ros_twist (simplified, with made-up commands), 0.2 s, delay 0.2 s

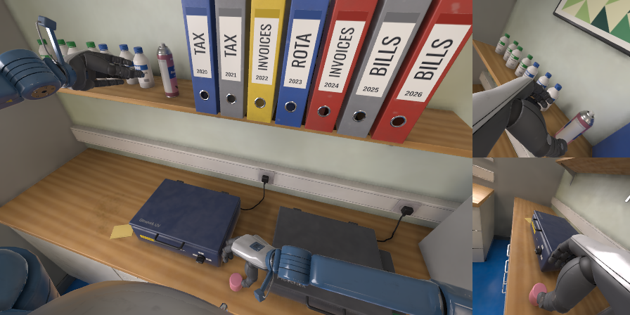R 425 169 143, -14 23 -96, 47 87 14, 79, tips 21 16 176, 30 116 178, 5 116 178, -18 117 173, -39 120 155. L 645 648 718, 84 -44 -32, -46 -89 -1, 97, tips 21 -7 176, 30 -125 178, 6 -125 178, -18 -126 173, -39 -128 155. Head 24 39. Camera 134 40 923, 71 31 -63, 41 -91 0

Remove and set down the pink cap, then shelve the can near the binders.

right_twist: {linear: {x: 0.000, y: 0.000, z: 0.000}, angular: {x: 0.00, y: 0.00, z: 0.00}}
right_gripper: {position: 0.079}
right_thumb: {thumb_x: 0.000, thumb_y: 0.000, thumb_z: 0.000}
right_index: {index_x: 0.000, index_y: 0.000, index_z: 0.000}
right_middle: {middle_x: 0.000, middle_y: 0.000, middle_z: 0.000}
right_ring: {ring_x: 0.000, ring_y: 0.000, ring_z: 0.000}
right_little: {little_x: 0.000, little_y: 0.000, little_z: 0.000}
left_twist: {linear: {x: -0.018, y: 0.009, z: 0.002}, angular: {x: 0.00, y: 0.00, z: 0.00}}
left_gripper: {position: 0.097}
left_thumb: {thumb_x: 0.000, thumb_y: 0.000, thumb_z: 0.000}
left_index: {index_x: 0.000, index_y: 0.000, index_z: 0.000}
left_middle: {middle_x: 0.000, middle_y: 0.000, middle_z: 0.000}
left_ring: {ring_x: 0.000, ring_y: 0.000, ring_z: 0.000}
left_little: {little_x: 0.000, little_y: 0.000, little_z: 0.000}
head: {pan: 0.00, tilt: 0.00}
